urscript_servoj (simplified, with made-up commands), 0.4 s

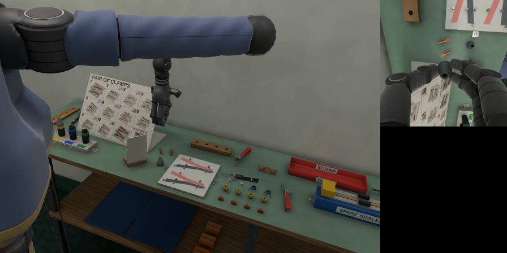R joints 98 83 -114 122 -74 -11 -21, 519 -556 177, 5 -2 -100, -85 52 -6, 21, tips 0 -22 177, 15 21 177, -15 22 178. Torso joints 843. Base. Camera -736 -442 863, 85 -16 -49, -16 -99 6
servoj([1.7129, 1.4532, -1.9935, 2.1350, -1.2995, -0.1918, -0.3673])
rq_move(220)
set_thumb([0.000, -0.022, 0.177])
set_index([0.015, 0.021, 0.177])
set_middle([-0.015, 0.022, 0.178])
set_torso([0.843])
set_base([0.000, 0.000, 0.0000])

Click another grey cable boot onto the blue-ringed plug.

servoj([1.7628, 1.2430, -2.0825, 2.2629, -1.2578, -0.2532, -0.0476])
rq_move(244)
set_thumb([0.000, -0.013, 0.173])
set_index([0.015, 0.016, 0.175])
set_middle([-0.015, 0.014, 0.176])
set_torso([0.837])
set_base([0.000, 0.000, -0.0010])
